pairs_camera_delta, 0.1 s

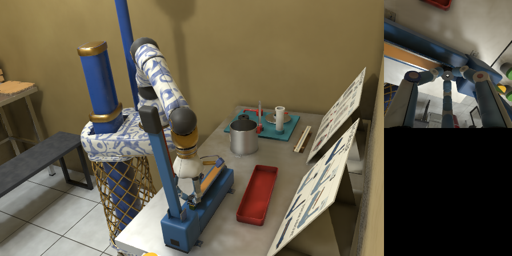R 1 205 993, 10 89 44, -55 42 -72, 21, tips 0 -19 146, 16 9 145, -17 8 145. Base. Camera 1533, -10 -89 -45

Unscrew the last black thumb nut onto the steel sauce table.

position x=-1 y=+0 z=+0 rotation rx=-2.8 ry=-25.4 rz=-12.8 grip=-15 thumb thumb_x=+0 thumb_y=+11 thumb_z=-5 index index_x=-12 index_y=-8 index_z=-7 middle middle_x=+14 middle_y=-6 middle_z=-7 | base forward=+0 left=+0 turn_left=+0.0
